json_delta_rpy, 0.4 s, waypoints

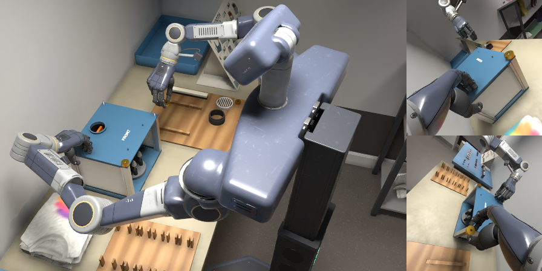R 482 -212 1048, 0 0 -100, 4 100 0, 18, tips 15 30 125, 24 64 126, 6 60 124, -10 42 59, -22 41 53. L 601 104 1006, 0 -22 -98, 7 97 -22, 34, tips 15 -22 124, 21 -72 125, 4 -72 125, -12 -72 121, -27 -73 109. Base. Camera -188 720 2055, 34 -61 -72, -87 -48 0

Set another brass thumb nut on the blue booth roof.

{"right": {"position": {"x": 29.3, "y": 34.4, "z": 13.5}, "rotation": {"roll": 0.1, "pitch": -0.2, "yaw": -0.1}, "grip": 0.03, "thumb": {"thumb_x": 1.5, "thumb_y": 6.0, "thumb_z": -1.2}, "index": {"index_x": -0.7, "index_y": -3.9, "index_z": -1.3}, "middle": {"middle_x": 0.0, "middle_y": -1.0, "middle_z": 0.0}, "ring": {"ring_x": 0.0, "ring_y": 0.1, "ring_z": 0.1}, "little": {"little_x": 0.2, "little_y": 0.0, "little_z": 0.0}}, "left": {"position": {"x": -0.5, "y": 0.5, "z": -7.7}, "rotation": {"roll": 0.9, "pitch": 0.4, "yaw": 0.0}, "grip": 0.37, "thumb": {"thumb_x": 0.1, "thumb_y": 0.2, "thumb_z": 0.0}, "index": {"index_x": -1.0, "index_y": 1.0, "index_z": 0.0}, "middle": {"middle_x": -0.5, "middle_y": -2.4, "middle_z": 2.4}, "ring": {"ring_x": 0.0, "ring_y": -0.1, "ring_z": 0.0}, "little": {"little_x": 0.1, "little_y": -0.2, "little_z": 0.0}}}
